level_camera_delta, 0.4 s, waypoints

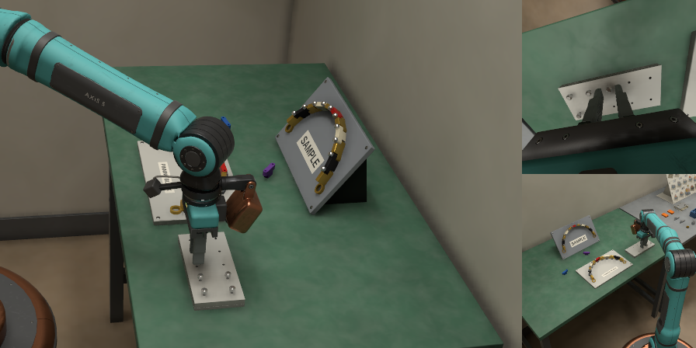R -29 977 1254, 0 100 0, -22 0 98, 23. Camera 1027, 5 54 84, 100 -9 0

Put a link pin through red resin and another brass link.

R500512500
